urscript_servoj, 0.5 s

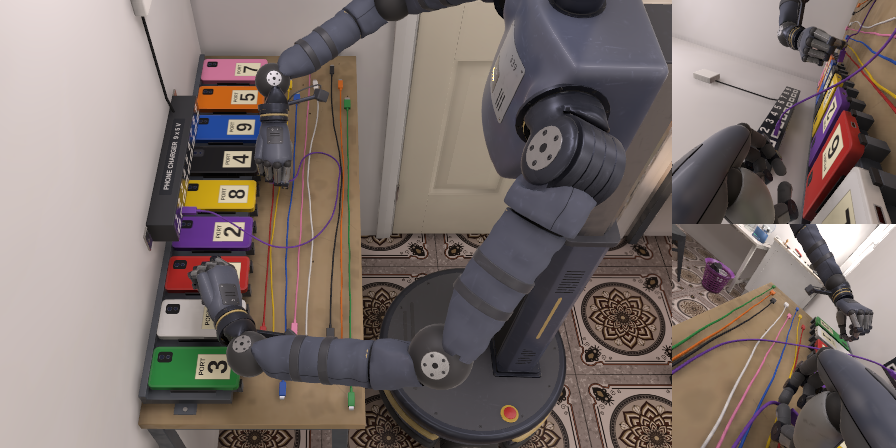R joints 46 33 -69 73 110 -55 -82, 505 -79 34, -1 24 -97, -8 97 24, 0, tips 17 38 107, 19 51 109, 7 44 68, -10 42 60, -21 40 54. L joints 31 35 -39 61 136 -48 -135, 631 195 80, 64 -42 -64, 2 85 -53, 1, tips 17 -35 106, 18 -58 108, 6 -43 74, -10 -40 66, -21 -39 59. Torso joints 820. Base. Camera 368 805 1144, 2 -58 -82, -100 -3 0
servoj([0.8114, 0.5793, -1.1994, 1.2659, 1.9176, -0.9675, -1.4249]) # right
rq_move(255) # right
set_thumb([0.017, 0.038, 0.107]) # right
set_index([0.019, 0.051, 0.109]) # right
set_middle([0.007, 0.044, 0.068]) # right
set_ring([-0.010, 0.042, 0.060]) # right
set_little([-0.021, 0.040, 0.054]) # right
servoj([0.5413, 0.6185, -0.6755, 1.0651, 2.3694, -0.8422, -2.3488]) # left
rq_move(254) # left
set_thumb([0.017, -0.035, 0.106]) # left
set_index([0.018, -0.058, 0.108]) # left
set_middle([0.006, -0.043, 0.074]) # left
set_ring([-0.010, -0.040, 0.066]) # left
set_little([-0.021, -0.039, 0.059]) # left
set_torso([0.820])
set_base([0.000, 0.000, 0.0000])

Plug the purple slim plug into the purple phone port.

servoj([0.6662, 0.4595, -1.0752, 1.2076, 2.0734, -0.8520, -1.5968]) # right
set_thumb([0.018, 0.042, 0.106]) # right
set_index([0.020, 0.046, 0.105]) # right
set_middle([0.007, 0.044, 0.067]) # right
servoj([0.5417, 0.6183, -0.6756, 1.0642, 2.3694, -0.8425, -2.3491]) # left
set_middle([0.006, -0.044, 0.074]) # left
set_base([0.000, 0.000, -0.0002])
